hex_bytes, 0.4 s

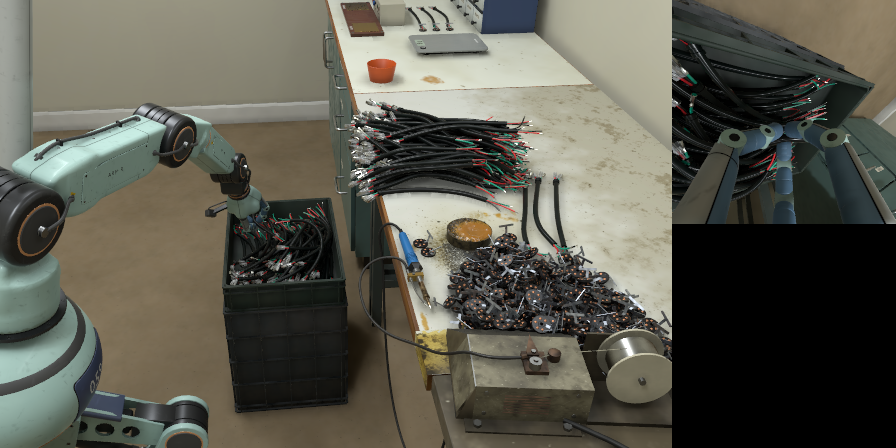R -232 960 1562, 12 88 46, 9 -47 88, 8, tips 0 -10 146, 10 4 145, -13 8 146. Camera 1411, -1 53 85, 100 1 0

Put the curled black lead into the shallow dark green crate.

824737992800800800FFF800800800800800800800800800
